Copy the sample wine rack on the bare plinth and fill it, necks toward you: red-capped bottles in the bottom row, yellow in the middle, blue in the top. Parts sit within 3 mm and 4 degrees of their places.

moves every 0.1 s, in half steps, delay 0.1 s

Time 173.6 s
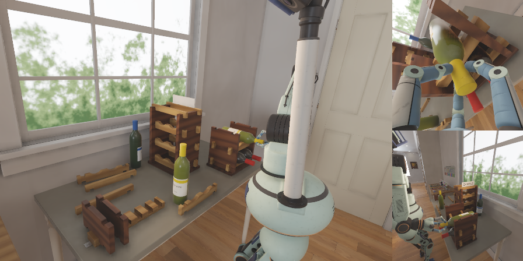C517 R607617576430537561528593475024t500483641i518512646m484511646e630511522

hold
R500500500499500498500
Rt501507499
R502498499
hold
hold
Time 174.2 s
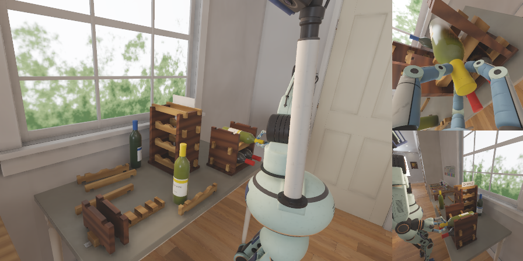C517 R607617576430537561528593476024t500483641i518512646m483511646e630512522

Rt501506500i472485480m525483480
R502500499497500499500t500503500i485492491m513491492
Rt500499500i501500500m499500500
Rt500498500i502501500m498501500
Rt500496501i503501500m497501500
R500498500499500498500t500489503i508504500m490504500
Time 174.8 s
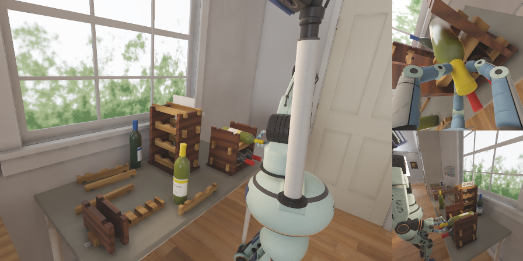C517 R607618576430537561528593476028t500482641i520513647m482513647e630512522

Rt500487504i508504500m489504500
Rt500492503i506502500m492503500
Rt500496502m497501500
R504484495493500492500t500494501i504502500m496502500
R512460488485500483500
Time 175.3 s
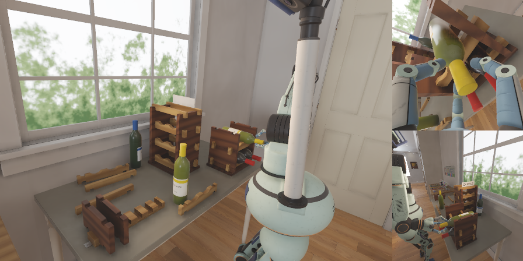C517 R607617576430537561528593475049t500469646i528517646m471517647e630511522

R509440483475496471500
R496432481465490458500m499500500
R477438477458488450500
R456454466459486448500
R445464459460484445500
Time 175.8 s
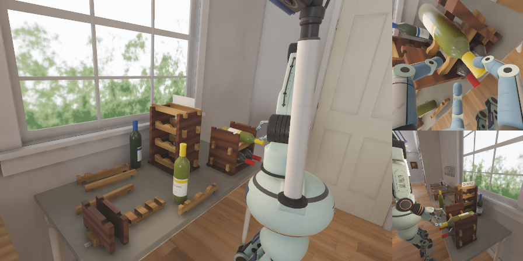C517 R607604571444571543556571456058t500463646i532519647m468519647e611487506

R442470458463484446500
R443472460465484446500
R444474461468486447500
R438474456475484454500
R426472444482480466500
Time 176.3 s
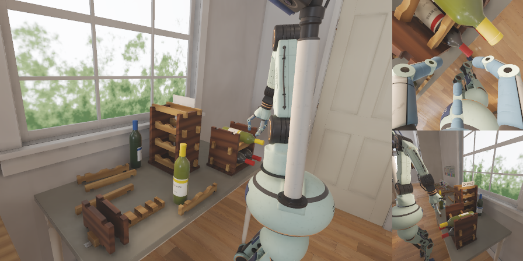C517 R593596558485598509585518451058t500463646i532519647m468518647e587476490

R416472434488478479500
R409474426495476491500
R405478424497476499500
R401482422498476501500
R399488425498476501500
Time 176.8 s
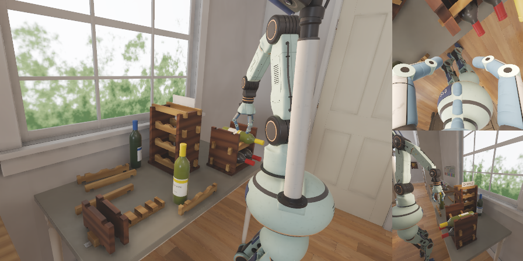C517 R570589540502600501595498469058t500463646i532519647m468518647e578471473

R396492425497474502500
R397494426497474502500
R399494425498476504500
R397496422498476504500
R397496422497476502500
